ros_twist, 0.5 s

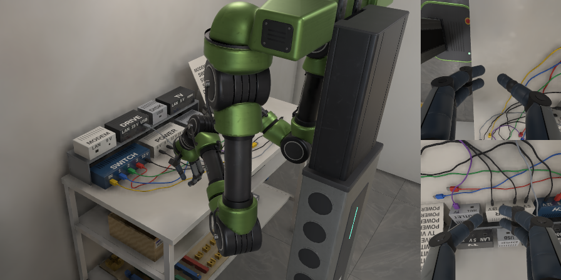R 497 -276 971, 44 0 -90, -1 100 -1, 25, tips 0 -21 146, 12 20 146, -12 21 147. L 349 52 909, 0 -8 -100, 100 0 0, 19, tips 0 19 145, 12 -17 146, -12 -17 146. Base. Camera -386 974 1764, 49 -70 -51, -81 -59 3

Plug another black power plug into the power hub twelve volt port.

right_twist: {linear: {x: 0.000, y: -0.001, z: 0.000}, angular: {x: 0.00, y: 0.00, z: 0.00}}
right_gripper: {position: 0.025}
right_thumb: {thumb_x: 0.000, thumb_y: 0.000, thumb_z: 0.000}
right_index: {index_x: 0.000, index_y: 0.000, index_z: 0.000}
right_middle: {middle_x: 0.000, middle_y: 0.000, middle_z: 0.000}
left_twist: {linear: {x: 0.000, y: -0.001, z: 0.000}, angular: {x: 0.00, y: 0.00, z: 0.00}}
left_gripper: {position: 0.020}
left_thumb: {thumb_x: 0.000, thumb_y: 0.000, thumb_z: 0.000}
left_index: {index_x: 0.000, index_y: 0.000, index_z: 0.000}
left_middle: {middle_x: 0.000, middle_y: 0.000, middle_z: 0.000}
cmd_vel: {linear: {x: 0.002, y: -0.258}, angular: {z: -0.005}}
